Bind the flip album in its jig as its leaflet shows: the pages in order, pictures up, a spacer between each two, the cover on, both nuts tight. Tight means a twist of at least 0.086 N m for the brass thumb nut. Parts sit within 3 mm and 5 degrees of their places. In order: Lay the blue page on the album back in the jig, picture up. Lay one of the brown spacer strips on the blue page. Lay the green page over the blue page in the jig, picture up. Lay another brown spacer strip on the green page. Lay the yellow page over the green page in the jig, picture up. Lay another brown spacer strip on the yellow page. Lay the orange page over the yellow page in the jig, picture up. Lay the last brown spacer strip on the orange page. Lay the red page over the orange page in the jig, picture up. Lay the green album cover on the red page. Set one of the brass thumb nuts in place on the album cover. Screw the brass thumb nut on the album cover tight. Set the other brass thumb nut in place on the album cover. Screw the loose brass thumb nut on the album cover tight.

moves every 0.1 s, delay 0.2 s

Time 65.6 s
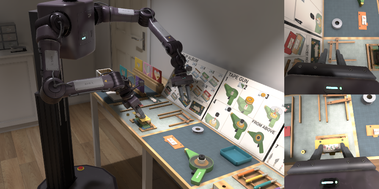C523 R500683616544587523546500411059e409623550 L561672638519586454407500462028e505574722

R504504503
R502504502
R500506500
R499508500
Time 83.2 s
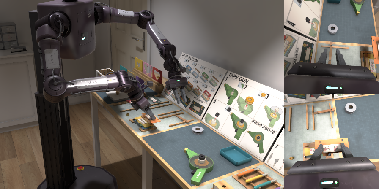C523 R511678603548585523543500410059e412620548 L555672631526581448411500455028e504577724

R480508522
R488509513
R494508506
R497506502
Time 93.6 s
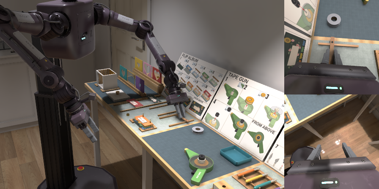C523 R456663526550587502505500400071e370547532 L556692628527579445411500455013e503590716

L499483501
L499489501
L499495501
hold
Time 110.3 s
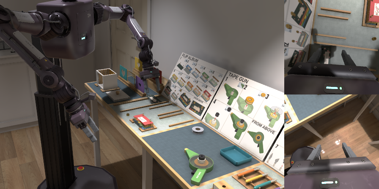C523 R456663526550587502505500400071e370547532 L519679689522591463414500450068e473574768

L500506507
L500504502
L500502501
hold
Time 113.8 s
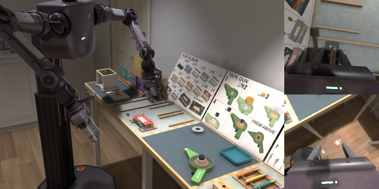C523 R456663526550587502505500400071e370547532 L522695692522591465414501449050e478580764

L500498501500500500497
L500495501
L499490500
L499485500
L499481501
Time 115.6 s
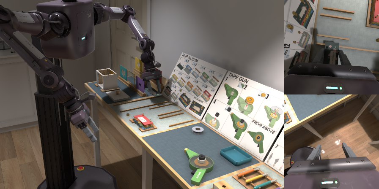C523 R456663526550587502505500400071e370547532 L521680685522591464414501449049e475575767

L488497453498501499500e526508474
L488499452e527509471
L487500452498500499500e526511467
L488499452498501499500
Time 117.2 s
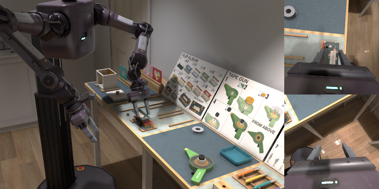C523 R456663526550587503505500400071e370547532 L503682610524586456412499452049e502593712

hold
hold
hold
hold
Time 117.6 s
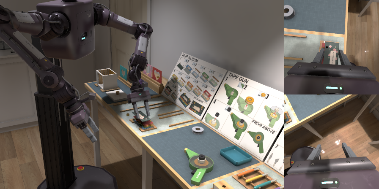C523 R456663526550587502505500400071e370547532 L504683609523586455412499453049e502594711

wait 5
L499499502
hold
hold
hold
L502500502
L504501503
L505501505500500499500
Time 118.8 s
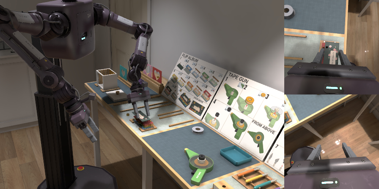C523 R456663526550587502505500400071e370547532 L503683610523586455412499453049e502594711

L506502506
L505503504
L502504503
L500506502
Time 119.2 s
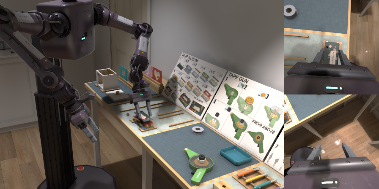C523 R456663526550587502505500400071e370547532 L506684611524586455412500453049e502594713

L500507501
L499505500
L499503501
hold
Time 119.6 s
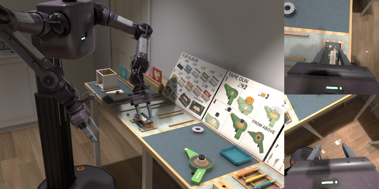C523 R456663526550587502505500400071e370547532 L507687612524586455412500453049e501595713

hold
hold
L500500501500499500512
hold
L499499501
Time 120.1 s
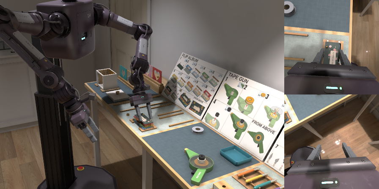C523 R456663526550587502505500400071e370547532 L507688612524586455412500453049e501595712

hold
hold
hold
L499497501
L499493501
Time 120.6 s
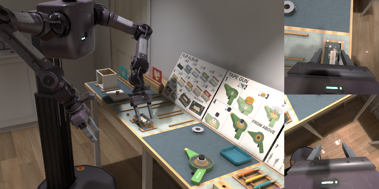C523 R456663526550587502505500400071e370547532 L507688612524586455412500452061e501596712

L498487504500499500500
L496480507500497500500
L493480511502492502469
L490486515504485504500
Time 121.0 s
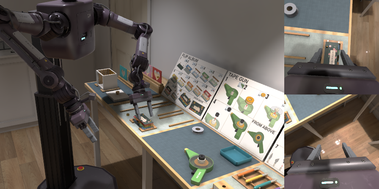C523 R456663526550587502505500400071e370547532 L506684613525586456413500451061e502594713

L488492517505480505500
L487497518506476505500
L488500519506473506500
L487502519506473507500e496512479
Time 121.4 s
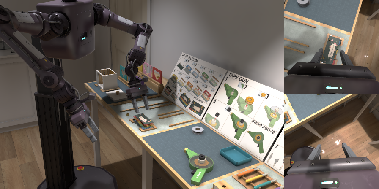C523 R456663526550587502505500400071e370547532 L502679619529590467427498431050e502594714

L487502519505473508500e499502477
L486501519504473508500e503491477
L486500519504473508500e506484479
L486500518503472509500e507480482
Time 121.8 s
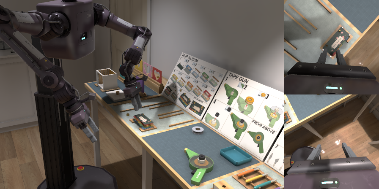C523 R456663526550587502505500400071e370547532 L496679627528595486461498408030e500598706

L485500517502472509500e508478489
L485500518501473509500e506479493
L485500517499473509500e506478499
L485500516498473509500e506477503
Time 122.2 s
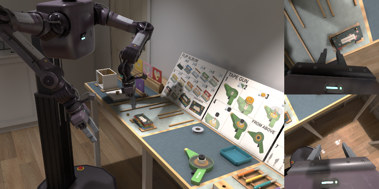C523 R456663526550587503505500400071e370547532 L490679634518598500502499400030e503590700

L486501515498474508500e504486508
L487504514498477507500e501499513
L489507511498483506500
L493509507499490504500
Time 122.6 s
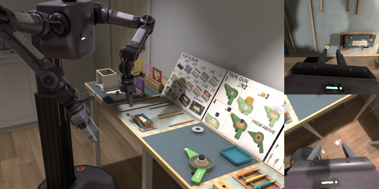C523 R456663526550587502505500400071e370547532 L484680641505600502541499409030e506582702

L496508504500495502500
L498505502
L499502501
hold
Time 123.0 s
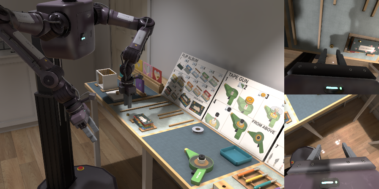C523 R456663526550587502505500400071e370547532 L482684643500600501554501416030e505585706

hold
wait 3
L500503501499500500500
L500508501
L500513502
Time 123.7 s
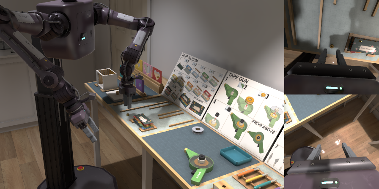C523 R456663526550587502505500400071e370547532 L482684643500600501554501416030e505585706

L499517501
L499519501
L499517501
L499512501499500499500
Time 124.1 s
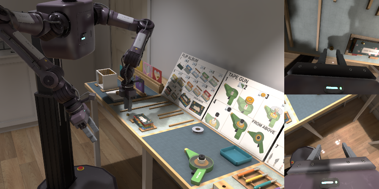C523 R456663526550587502505500400071e370547532 L482690643500600500554501416030e504588706

L500508501
L499505502
L499502501
hold
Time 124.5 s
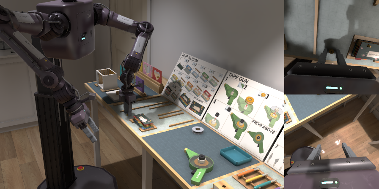C523 R456663526550587502505500400071e370547532 L482696643500600500554500416030e503591705

hold
L500499501500500500483
hold
hold
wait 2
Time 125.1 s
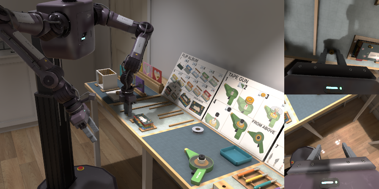C523 R456663526550587502505500400071e370547532 L482696643500600500554500416030e503592705

hold
L499500501500500500497
L499498501
L499496501
L500490501
L499485501
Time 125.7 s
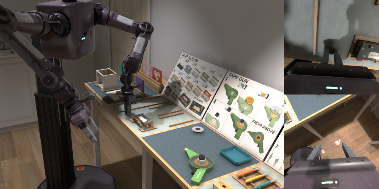C523 R456663526550587502505500400071e370547532 L482696643500600500554500416015e503592705

L499481502
L500479501
L500484501
L499490501
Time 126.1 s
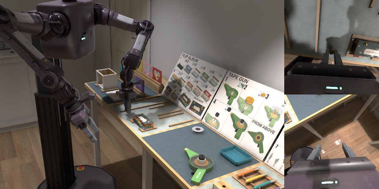C523 R456663526550587502505500400071e370547532 L482691643500600500554500416015e504589706

L499494501
hold
hold
hold
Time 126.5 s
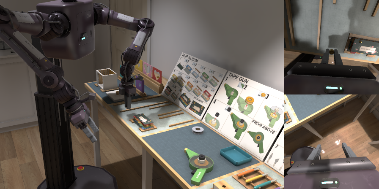C523 R456663526550587502505500400071e370547532 L482685643500600500554500416015e505586707

L502495500
L505490497500497500500e502492498
L508487495500489500500e502492497
L512487492500481500500e501496497
L513491491500471500500e501497495
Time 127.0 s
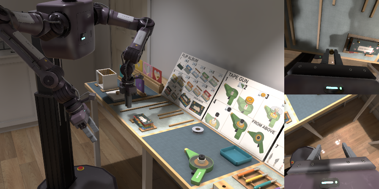C523 R456663526550587502505500400071e370547532 L483683642500600500555500417015e505585707

L513496492500462500500e501495491
L513498491500458500500e501497493
L514498491500457500500e499503492
L513499491500457500500e500499491
